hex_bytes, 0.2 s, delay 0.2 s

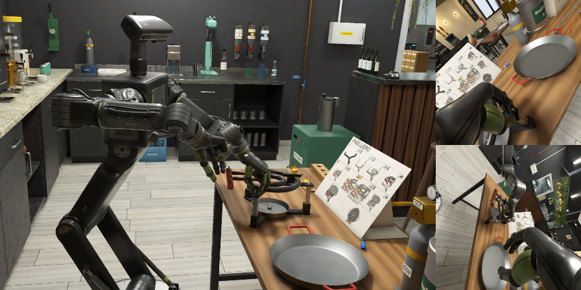R 15 419 1141, 42 91 -5, 33 -10 94, 34, tips 15 22 124, 24 72 126, 6 71 125, -10 41 66, -21 39 60. L 164 588 1440, 3 100 -3, -97 4 25, 6, tips 14 -37 124, 23 -55 124, 6 -62 124, -10 -43 56, -22 -42 50. Base. Camera 734, 1 28 96, 100 -5 0

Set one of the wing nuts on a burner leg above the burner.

800800800800800800A2E8008008008008008008008008008008008008008008007FA8067FE7EE80D9C9FFF800800800800800800800800800800800800800800800800800800
